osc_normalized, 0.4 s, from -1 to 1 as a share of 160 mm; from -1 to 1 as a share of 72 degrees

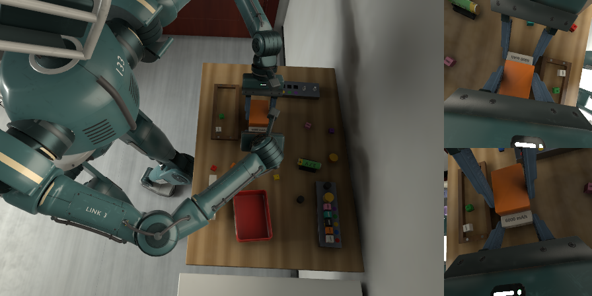R 415 208 18, -28 59 -76, 91 42 0, 57. L 394 251 47, 21 -45 -87, -91 -42 0, 57. Base. Camera 513 -245 841, -19 40 -90, 89 46 2

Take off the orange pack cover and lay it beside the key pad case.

[-0.001, -0.004, 0.029, 0.000, -0.001, 0.004, -0.25, 0.192, 0.169, 0.217, 0.000, -0.001, 0.013, 0.14, 0.000, 0.000, 0.000]
